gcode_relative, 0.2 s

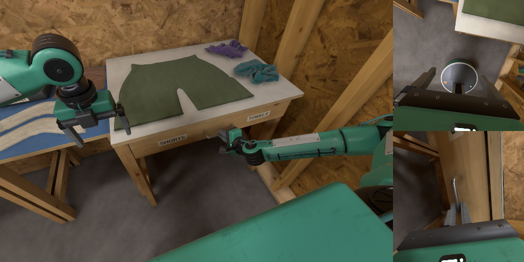R 573 -312 41, 89 14 -42, 43 1 90, 12. L 490 100 293, 0 0 -100, 0 -100 0, 110. Base. Head -20 49. Camera 124 -27 652, 62 -23 -75, -34 -94 0

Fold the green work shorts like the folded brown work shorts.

T1 G91 G1 X7.4 Y0.4 Z0.1 A0.0 B0.0 C0.0 S0.5
